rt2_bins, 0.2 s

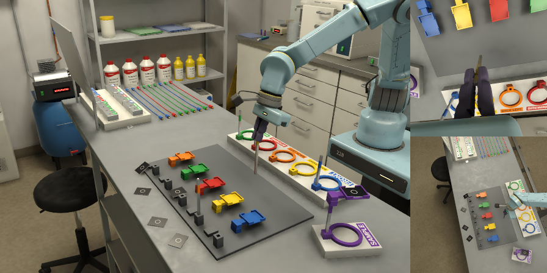R 581 -18 181, 32 0 -95, 1 -100 0, 5. Base. Camera 1141 680 612, -45 -78 -44, -87 50 -1

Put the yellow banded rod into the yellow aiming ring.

0 82 137 128 128 128 128 255 128 128 128
